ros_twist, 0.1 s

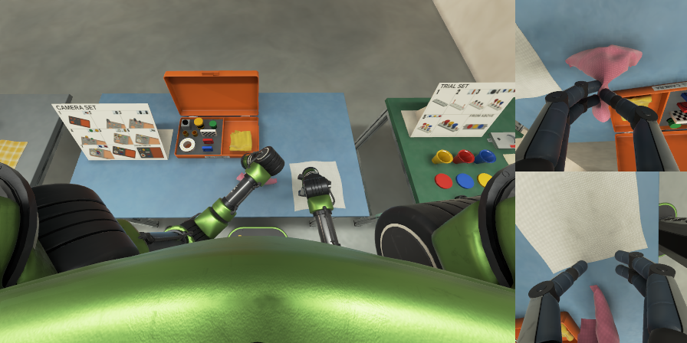R 351 -210 92, 3 0 -100, -98 17 -3, 39, tips 0 -29 146, 12 28 147, -12 28 146. L 410 9 157, 19 -9 -98, 29 96 -3, 0, tips 0 7 143, 12 -8 146, -12 -8 145. Base. Head 0 69. Camera 88 -1 953, 36 0 -93, 0 -100 0

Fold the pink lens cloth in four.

right_twist: {linear: {x: 0.000, y: 0.000, z: 0.000}, angular: {x: 0.00, y: 0.00, z: 0.00}}
right_gripper: {position: 0.039}
right_thumb: {thumb_x: 0.000, thumb_y: 0.000, thumb_z: 0.000}
right_index: {index_x: 0.000, index_y: 0.000, index_z: 0.000}
right_middle: {middle_x: 0.000, middle_y: 0.000, middle_z: 0.000}
left_twist: {linear: {x: -0.047, y: 0.004, z: -0.036}, angular: {x: -0.02, y: -0.05, z: 0.18}}
left_gripper: {position: 0.000}
left_thumb: {thumb_x: 0.000, thumb_y: 0.000, thumb_z: 0.000}
left_index: {index_x: 0.000, index_y: 0.000, index_z: 0.000}
left_middle: {middle_x: 0.000, middle_y: 0.000, middle_z: 0.000}
cmd_vel: {linear: {x: 0.000, y: 0.000}, angular: {z: 0.00}}
head: {pan: 0.00, tilt: 0.00}
